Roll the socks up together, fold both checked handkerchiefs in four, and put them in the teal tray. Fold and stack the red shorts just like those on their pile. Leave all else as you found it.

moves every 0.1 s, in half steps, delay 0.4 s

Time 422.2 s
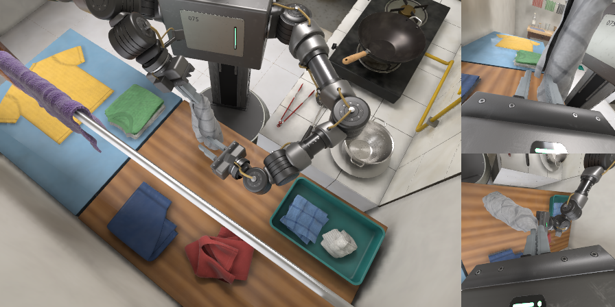C568 R477656350554582481577443473002e388606405 L476700341425517564565500576028e582671345

L487500511
L492502506
hold
L499500502
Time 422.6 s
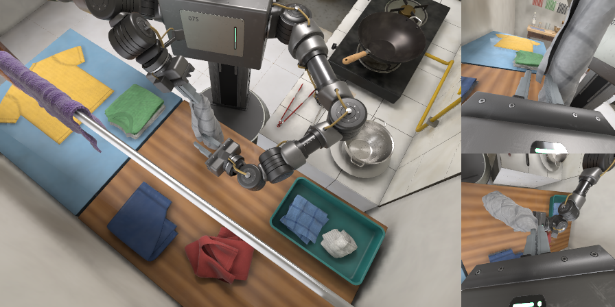C568 R477656350554582481577443473002e388606405 L472700344426518564566500576028e579671345

hold
hold
hold
hold
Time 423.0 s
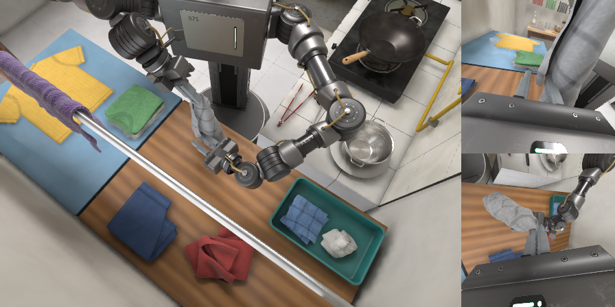C568 R477656350554582481577443473002e388606405 L471701345426518564565500576028e579672345

hold
hold
hold
hold
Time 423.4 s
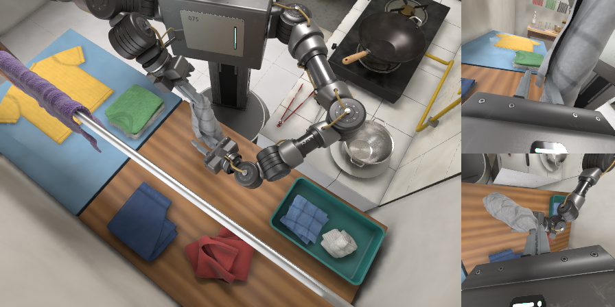C568 R477656350554582481577443473002e388606405 L471700345426518564565500576028e579672345

L500500500500500500472
hold
hold
hold
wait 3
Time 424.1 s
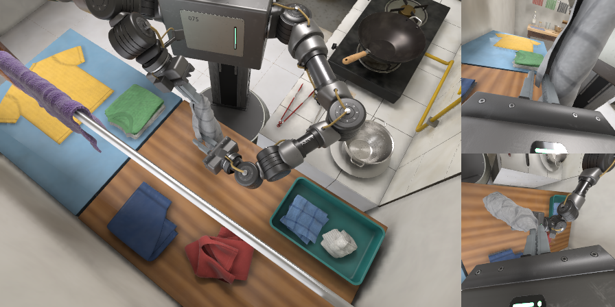C568 R477656350554582481577443473002e388606405 L471700345426518564565500576003e579672345

hold
hold
hold
R501500502 L498498499498500499500
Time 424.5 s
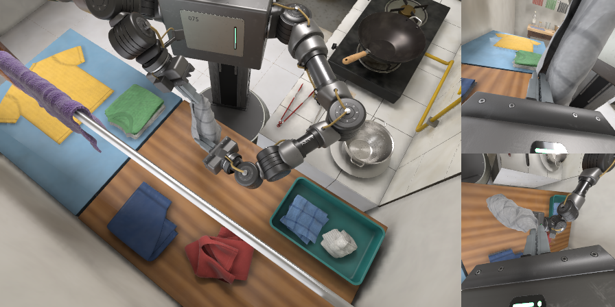C568 R477656350554582481577443473002e388606405 L471700345426518564565500576002e579672345

R501502504499498502500 L495496496494502498500
R501504504 L491494493488504497500
R500508506501498502500 L488492492481508493500
R502510509501498502500 L484492489476510491500
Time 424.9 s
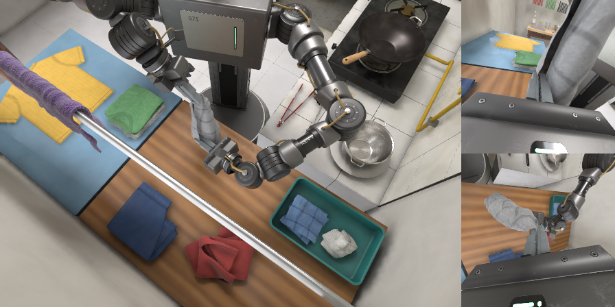C568 R477656350554582481577443473002e388606405 L471700345426518564565500576002e579671345

R502512509501496504500 L481488486472512490500
R503512511501496504500e508492502 L480488484470512489500
R503514511501496504500 L480486484468512489500
R503514511501496504500 L480486484468512489500
